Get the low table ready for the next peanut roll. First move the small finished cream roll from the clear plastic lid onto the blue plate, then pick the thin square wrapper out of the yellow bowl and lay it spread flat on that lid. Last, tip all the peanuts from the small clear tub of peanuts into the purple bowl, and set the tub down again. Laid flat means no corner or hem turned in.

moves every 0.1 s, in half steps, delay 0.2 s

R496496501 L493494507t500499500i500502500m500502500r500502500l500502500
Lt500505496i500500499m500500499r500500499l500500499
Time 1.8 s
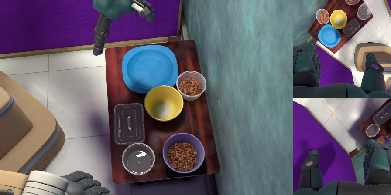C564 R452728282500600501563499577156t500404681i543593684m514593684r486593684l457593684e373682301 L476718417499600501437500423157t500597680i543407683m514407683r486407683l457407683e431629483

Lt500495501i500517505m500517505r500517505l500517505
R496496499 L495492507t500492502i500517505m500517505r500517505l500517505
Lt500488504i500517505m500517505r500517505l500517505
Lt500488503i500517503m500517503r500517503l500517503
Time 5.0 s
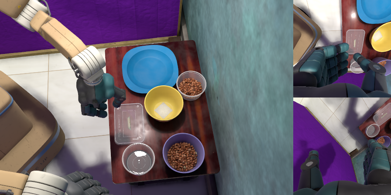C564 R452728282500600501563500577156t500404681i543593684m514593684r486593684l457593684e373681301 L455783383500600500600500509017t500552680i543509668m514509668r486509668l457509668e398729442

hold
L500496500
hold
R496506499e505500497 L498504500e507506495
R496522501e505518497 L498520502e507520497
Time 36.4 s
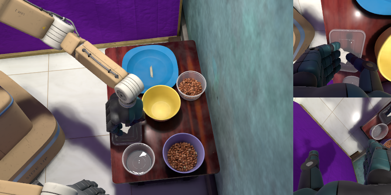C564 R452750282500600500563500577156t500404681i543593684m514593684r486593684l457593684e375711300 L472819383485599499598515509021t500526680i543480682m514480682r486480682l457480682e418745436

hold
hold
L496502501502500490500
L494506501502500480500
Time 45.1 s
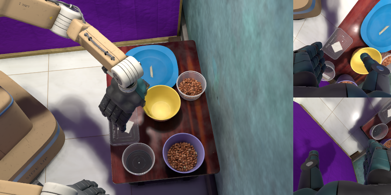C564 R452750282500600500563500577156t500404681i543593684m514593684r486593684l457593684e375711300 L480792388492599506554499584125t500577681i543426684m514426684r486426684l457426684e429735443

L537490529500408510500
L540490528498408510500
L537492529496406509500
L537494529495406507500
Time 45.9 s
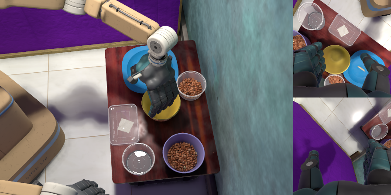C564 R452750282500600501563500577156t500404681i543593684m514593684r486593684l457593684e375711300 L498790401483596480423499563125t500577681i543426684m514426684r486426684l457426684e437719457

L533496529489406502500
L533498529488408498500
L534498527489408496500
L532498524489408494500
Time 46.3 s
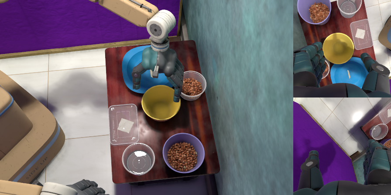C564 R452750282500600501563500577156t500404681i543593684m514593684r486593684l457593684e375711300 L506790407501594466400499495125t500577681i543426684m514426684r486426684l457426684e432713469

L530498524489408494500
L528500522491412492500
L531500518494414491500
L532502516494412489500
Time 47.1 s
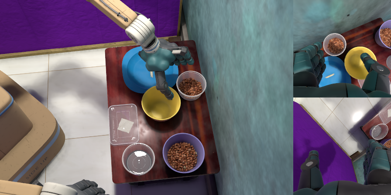C564 R452750282500600500563500577156t500404681i543593684m514593684r486593684l457593684e375711300 L522792417548587493486499401125t500577681i543426684m514426684r486426684l457426684e426721470

L524506511
L515504505
L506500501502500498500
hold
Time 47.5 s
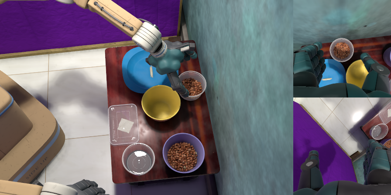C564 R452750282500600500563500577156t500404681i543593684m514593684r486593684l457593684e375711300 L530794420550587499498499400125t500577681i543426684m514426684r486426684l457426684e428722465

hold
hold
L510530500
L520564500
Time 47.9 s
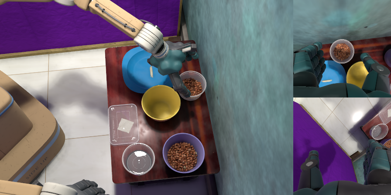C564 R452750282500600500563500577156t500404681i543593684m514593684r486593684l457593684e375711300 L530794420550587500499500400125t500577681i543426684m514426684r486426684l457426684e428723465

L522574500
L520562500
L514546499
L508528500
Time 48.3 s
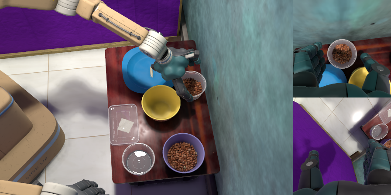C564 R452750282500600500563500577156t500404681i543593684m514593684r486593684l457593684e375711300 L535808421550587499499500400125t500577681i543426684m514426684r486426684l457426684e429730454

L502512500
hold
hold
hold
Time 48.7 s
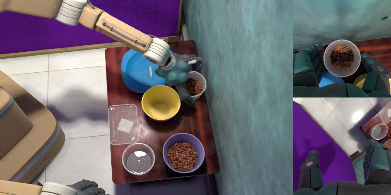C564 R452750282500600500563500577156t500404681i543593684m514593684r486593684l457593684e375711300 L537814421550587500498500400125t500577681i543426684m514426684r486426684l457426684e430731450

Lt500497500i500503500m500503500r500503500l500503500
Lt500496500i500504500m500504500r500504500l500504500
Lt500496500i500504500m500504500r500504500l500504500
Lt500496500i500504500m500504500r500504500l500504500
Lt500496500i500504500m500504500r500504500l500504500
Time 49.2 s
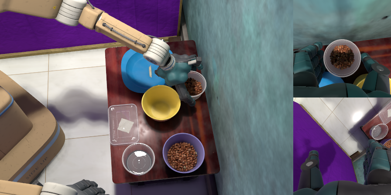C564 R452750282500600500563500577156t500404681i543593684m514593684r486593684l457593684e375711300 L537814421550587500499501400121t500575681i543428684m514428684r486428684l457428684e430731450

Lt500495500i500504500m500504500r500504500l500504500
Lt500495500i500504500m500504500r500504500l500504500
Lt500495500i500505500m500505500r500505500l500505500
Lt500495500i500505500m500505500r500505500l500505500
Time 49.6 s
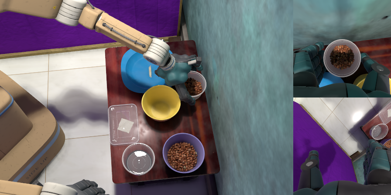C564 R452750282500600500563500577156t500404681i543593684m514593684r486593684l457593684e375711300 L537814421550587500499500400112t500571680i543433684m514433684r486433684l457433684e430731450

Lt500495500i500505500m500505500r500505500l500505500
Lt500495500i500505500m500505500r500505500l500505500
Lt500501500i500505500m500499500r500505500l500505500
Lt500501500i500505500r500505500l500505500
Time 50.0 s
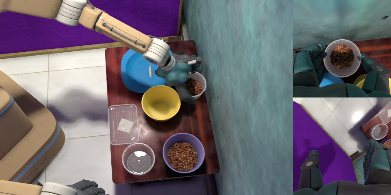C564 R452750282500600500563500577156t500404681i543593684m514593684r486593684l457593684e375711300 L537815421550587500499500400102t500566680i543439684m514439684r486439684l457439684e430731450

Li500505500r500505500l500505500
hold
Li500505500r500505500l500505500
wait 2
Li500505500r500505500l500505500
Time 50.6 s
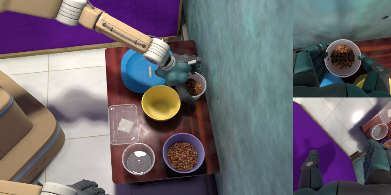C564 R452750282500600500563500577156t500404681i543593684m514593684r486593684l457593684e375711300 L537814421550587500499500400101t500569680i543442684m514442684r486442684l457442684e430731450

hold
hold
hold
hold
hold
Lt500498501i500501500m500501500r500501500l500501500
Lt500494501i500502500r500502500l500502500
Lt500491501i500503500m500503500r500503500l500503500
hold
hold
Lm500504500r500504500
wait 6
L503466507501498506500
L504438511504496511500
L503424507506498513500
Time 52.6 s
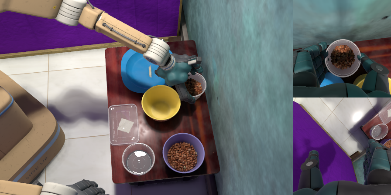C564 R452750282500600500563500577156t500404681i543593684m514593684r486593684l457593684e375711300 L536814421549587500499500400098t500566681i543442684m514442684r486442684l457442684e431730451

L496428501509502516500
L492430486511512518500
L485436473512520521500
L481448460514530521500
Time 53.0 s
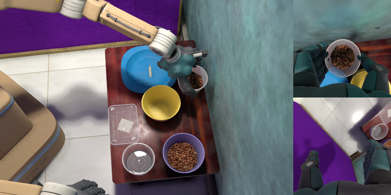C564 R452750282500600500563500577156t500404681i543593684m514593684r486593684l457593684e375711300 L537800422540592505498506400098t500566681i543442684m514442684r486442684l457442684e437723452

L479458449515538519500
L480470445513540517500
L482476446512540514500
L482482444512540512500
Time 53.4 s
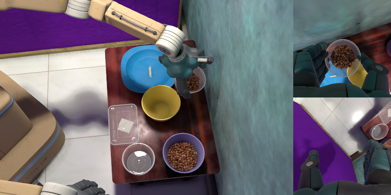C564 R452750282500600500563500577156t500404681i543593684m514593684r486593684l457593684e375711300 L533791412527596506473514405098t500566681i543442684m514442684r486442684l457442684e442721445

L484486444512542510500
L488490445514542511500
L492494444515540509500
L495496438515540507500
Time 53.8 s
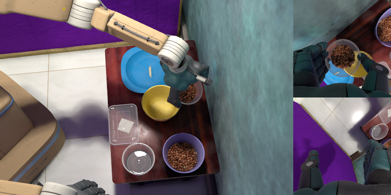C564 R452750282500600500563500577156t500404681i543593684m514593684r486593684l457593684e375711300 L530788400520598508443518420098t500566681i543442684m514442684r486443684l457443684e444723434

L500498435517540505500
L506496428516542503500
L508494426514542503500
L507494432516540501500
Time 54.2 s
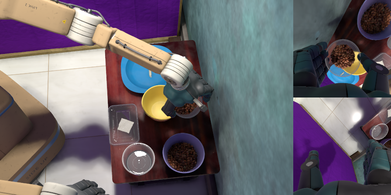C564 R452750282500600500563500577156t500404681i543593684m514593684r486593684l457593684e375711300 L530789386518597514420523445098t500566681i543443684m514442684r486443684l457443684e447723416

L503498443520536500500
L498500457523532498500
L495500471521526496500
L497498485513514496500
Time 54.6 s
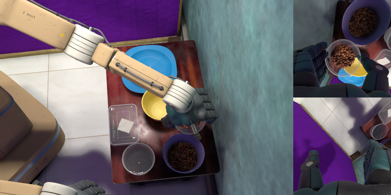C564 R452750282500600500563500577156t500404681i543593684m514593684r486593684l457593684e375711300 L532789372521595522407526475098t500566681i543443684m514442684r486443684l457443684e447720400

hold
hold
hold
hold
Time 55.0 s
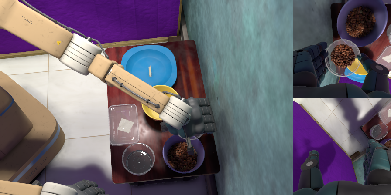C564 R452750282500600500563500577156t500404681i543593684m514593684r486593684l457593684e375711300 L532790369524593527405529486098t500566681i543443684m514443684r486443684l457443684e446720396

hold
L495496493511510498500
L493496484523522496500
L492496480527524495500
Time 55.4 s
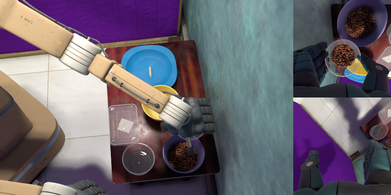C564 R452750282500600500563500577156t500404681i543593684m514593684r486593684l457593684e375711300 L532790369525593528405530487098t500566681i543443684m514443684r486443684l457443684e446720395

L495496485526524493500
L497494485524522492500
L499492486522520490500
L499490486520520490500
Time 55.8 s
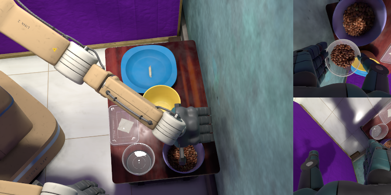C564 R452750282500600500563500577156t500404681i543593684m514593684r486593684l457593684e375711300 L532791365534585540406533510098t500566681i543443684m514443684r486443684l457443684e442720386

L498492487520520490500
L499492486521520488500
L497492483521520488500
L497492485519518487500
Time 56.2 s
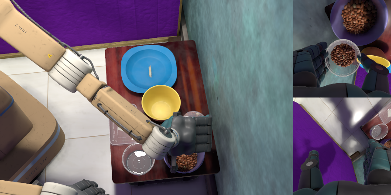C564 R452750282500600500563500577156t500404681i543593684m514593684r486593684l457593684e375711300 L533790362547575547412536530098t500566681i543443684m514443684r486443684l457443684e438723382

L495492485519518487500
L492494486517516487500
L492494486517516487500
L490496488516516489500
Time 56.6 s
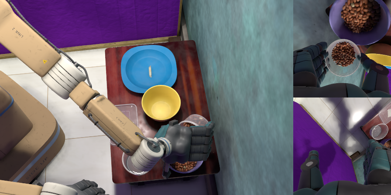C564 R452750282500600500563500577156t500404681i543593684m514593684r486593684l457593684e375711300 L533790358560563549421538548098t500566681i543443684m514443684r486443684l457443684e433726379

L490496488515516487500
L488496488513514484500
L488494490513514484500
L487494493514512482500
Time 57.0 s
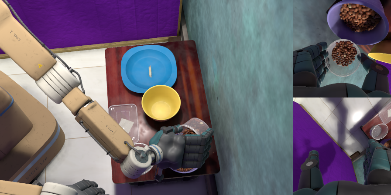C564 R452750282500600500563500577156t500404681i543593684m514593684r486593684l457593684e375711300 L533790354571551548431539561098t500566681i543443684m514443684r486443684l457443684e427730377

L489492496512512480500
L489492496512512480500
L488490498510512479500
L488486498508512479500
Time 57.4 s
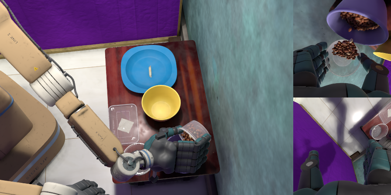C564 R452750282500600501563500577156t500404681i543593684m514593684r486593684l457593684e375711300 L531790352582536545443541571098t500566681i543443684m514443684r486443684l457443684e422734378

L488488498506510479500
L488486498504512476500
L486486497504512478500
L485488495504514478500
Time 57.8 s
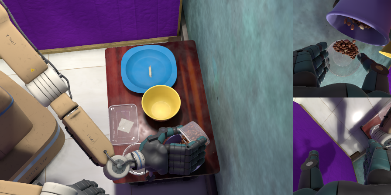C564 R452750282500600501563500577156t500404681i543593684m514593684r486593684l457593684e375711300 L529788351590520539456545578098t500566681i543443684m514443684r486443684l457443684e417738380

L485486491502514478500
L481490492502516480500
L483490491501516482500
L489492496
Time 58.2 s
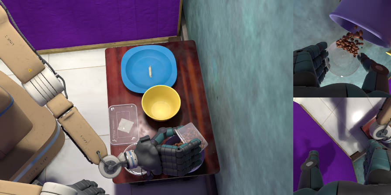C564 R452750282500600501563500577156t500404681i543593684m514593684r486593684l457593684e375711300 L527786349596504529473549583098t500566681i543443684m514443684r486443684l457443684e413742382

L494492499501502496500
hold
hold
hold
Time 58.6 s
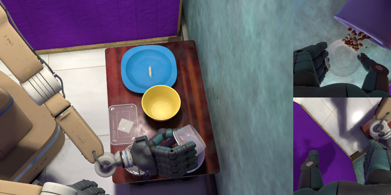C564 R452750282500600500563500577156t500404681i543593684m514593684r486593684l457593684e375711300 L525786347597497524481550584098t500566681i543443684m514443684r486443684l457443684e413742383

hold
hold
hold
hold
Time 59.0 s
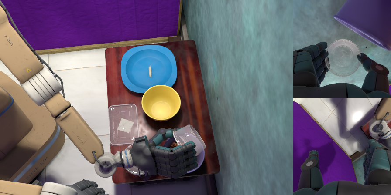C564 R452750282500600500563500577156t500404681i543593684m514593684r486593684l457593684e375711300 L525786348597497524481550584098t500566681i543443684m514443684r486443684l457443684e413742383

hold
hold
L512496514498484522500
L526502523496468542500
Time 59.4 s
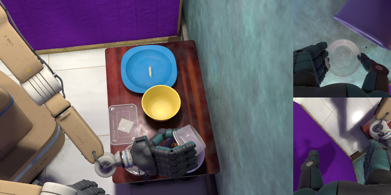C564 R452750282500600500563500577156t500404681i543593684m514593684r486593684l457593684e375711300 L525786348597497524480550584098t500566681i543443684m514443684r486443684l457443684e413742383

L527502519490466551500t500493500i500503500l500503500
L517506516484470554500
L515500519474470550500
L516492525467468545500
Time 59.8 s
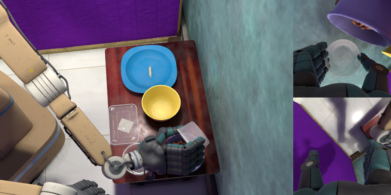C564 R452750282500600500563500577156t500404681i543593684m514593684r486593684l457593684e375711300 L530789352586528543449543574097t500566681i543443684m514443684r486443684l457443684e422735378

L510490534462464538500
L503492537460462531500
L497494538456460526500
L493496537455460524500
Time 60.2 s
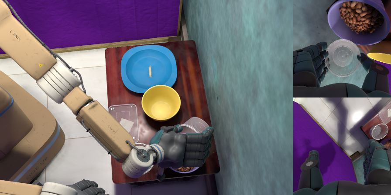C564 R452750282500600500563500577156t500404681i543593684m514593684r486593684l457593684e375711300 L533790358560563550420538547097t500565680i543443684m514443684r486443684l457443684e435724379

L491496537455458520500
L491496535454458516500
L495492536453456510500
L498488544456454506500
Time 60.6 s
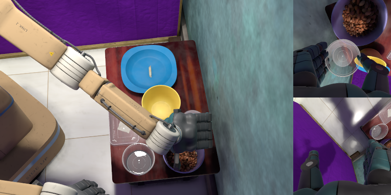C564 R452750282500600501563500577156t500404681i543593684m514593684r486593684l457593684e375711300 L532790365533586539406533507097t500565680i543443684m514443684r486443684l457443684e444720390

L494486562461452503500
L491490580465448500500
L488494595472442497500
L487494601477440494500
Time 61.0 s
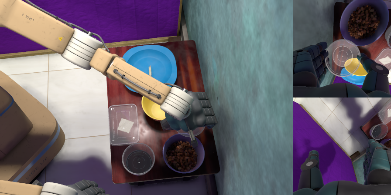C564 R452750282500600501563500577156t500404681i543593684m514593684r486593684l457593684e375711300 L531788376520596519410526464097t500565680i543443684m514443684r486443684l457443684e447722411

L492494598477440492500
L501496590478442490500
L511502583480442488500
L515510580482442486500
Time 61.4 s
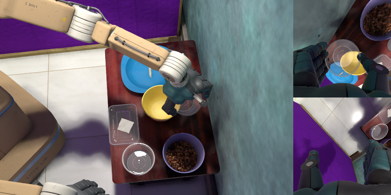C564 R452750282500600501563500577156t500404681i543593684m514593684r486593684l457593684e375711300 L529788396520598509437520425097t500565680i543443684m514443684r486443684l457443684e444723435

L520518577483444483500
L522526575482446478500
L521540561482456476500
L518552544486466475500
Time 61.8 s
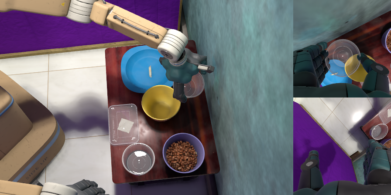C564 R452750282500600501563500577156t500404681i543593684m514593684r486593684l457593684e375711300 L534792414528596506478512403097t500565680i543443684m514443684r486443684l457443684e440721449

L510560522490482478500
L503560507492494480500
L495558495493502482500
L492550490495506485500
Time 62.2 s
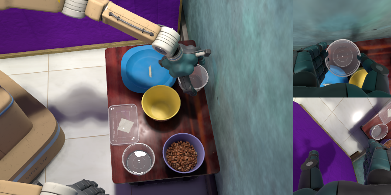C564 R452750282500600501563500577156t500404681i543593684m514593684r486593684l457593684e375711300 L538804422542591503501503400097t500565680i543443684m514443684r486443684l457443684e434726452

L492534490498504489500
L495516495
hold
L496498499
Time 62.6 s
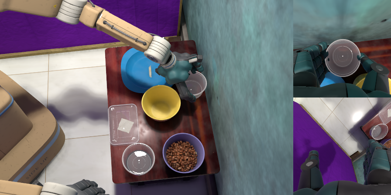C564 R452750282500600501563500577156t500404681i543593684m514593684r486593684l457593684e375711300 L537814421550586499499500400097t500565680i543443684m514443684r486443684l457443684e430731450

hold
hold
hold
hold
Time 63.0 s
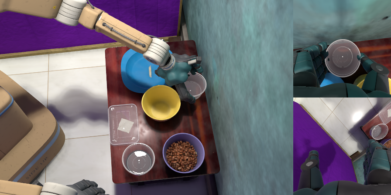C564 R452750282500600500563500577156t500404681i543593684m514593684r486593684l457593684e375711300 L537815421550586499499500400097t500565680i543443684m514443684r486443684l457443684e430731450

Lt500497500i500502500m500502500r500502500l500502500
Lt500501500i500501500m500501500r500501500l500501500
Li500499500m500499500r500499500l500499500
Lt500501500i500498500m500498500r500498500l500498500
Lt500502500i500497500m500497500r500497500l500497500
Lt500503500i500497500m500497500r500497500l500497500
Lt500509500i500489500m500488500r500489500l500489500
Lt500511500i500488500m500487500r500488500l500488500
Lt500507500m500490500
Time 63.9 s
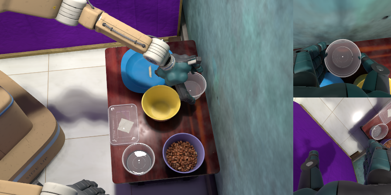C564 R452750282500600500563500577156t500404681i543593684m514593684r486593684l457593684e375711300 L537815421550586499499500400107t500570680i543437684m514437684r486437684l457437684e430731450

Lt500502500
hold
hold
L490470500
L482444499
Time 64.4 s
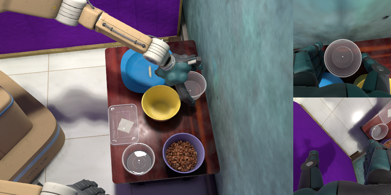C564 R452750282500600500563500577156t500404681i543593684m514593684r486593684l457593684e375711300 L537815421550586499499500400122t500576681i543428684m514428684r486428684l457428684e430731450

L478432500
L472432499
L460428498
L449422499
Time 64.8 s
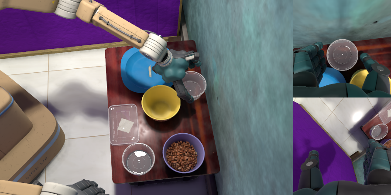C564 R452750282500600501563500577156t500404681i543593684m514593684r486593684l457593684e375711300 L533804420551586500499500400122t500576681i543428684m514428684r486428684l457428684e427727460

L443420497
L446424496
L466452498
hold
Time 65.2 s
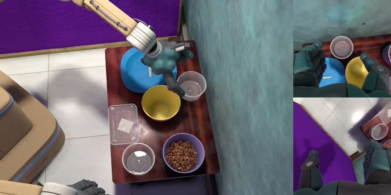C564 R452750282500600501563500577156t500404681i543593684m514593684r486593684l457593684e375711300 L522788419551586500499500400122t500576681i543428684m514428684r486428684l457428684e425717473

hold
hold
hold
hold
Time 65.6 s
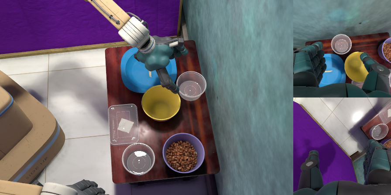C564 R452750282500600500563500577156t500404681i543593684m514593684r486593684l457593684e375711300 L519785419550586499499500400122t500576681i543428684m514428684r486428684l457428684e425715475

L498494502
L498492502
hold
hold
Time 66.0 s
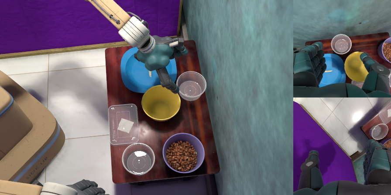C564 R452750282500600500563500577156t500404681i543593684m514593684r486593684l457593684e375711300 L519784419550587499499500400122t500576681i543428684m514428684r486428684l457428684e425715475

hold
hold
hold
hold
